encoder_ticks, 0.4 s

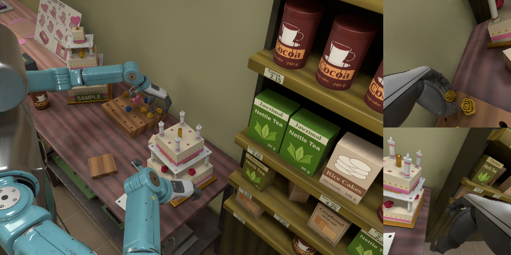R joints 98 67 -93 135 46 -67 93, 490 -211 193, 4 26 -96, 98 -17 -1, 78, tips 15 0 124, 21 93 125, 4 93 125. L joints 58 42 -42 73 57 -55 -2, 655 326 65, -1 0 -100, -95 31 1, 34, tips 15 -22 124, 24 -72 125, 6 -71 125. Torso joints 186. Base. Camera 247 -720 1007, 35 64 -68, 89 -46 3
3164,2809,985,3585,2575,1284,3102,78,15,0,124,21,93,125,4,93,125,2713,2529,1567,2881,2696,1419,2029,34,15,-22,124,24,-72,125,6,-71,125,186,0,0,2048

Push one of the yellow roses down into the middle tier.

3164,2809,985,3585,2575,1284,3102,78,15,0,124,21,93,125,4,92,125,2714,2529,1567,2881,2696,1419,2029,21,15,-30,124,24,-64,125,6,-64,125,186,0,0,2048
